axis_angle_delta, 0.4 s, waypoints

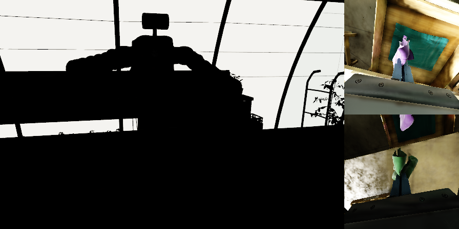R 760 -102 1097, 0 0 -100, 0 100 0, 2. L 542 -39 888, 0 -4 -100, -4 100 -4, 4. Base. Camera 2051 -315 1282, -95 22 -23, 22 97 1

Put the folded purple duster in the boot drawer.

right position: 0.0 0.0 0.0; rotation: -0.01 -0.16 -0.99 0.1; gripper: 0.0
left position: -1.2 -6.4 -3.7; rotation: -0.87 -0.06 0.48 0.9; gripper: 0.1
base: 0.0 0.0 0.0
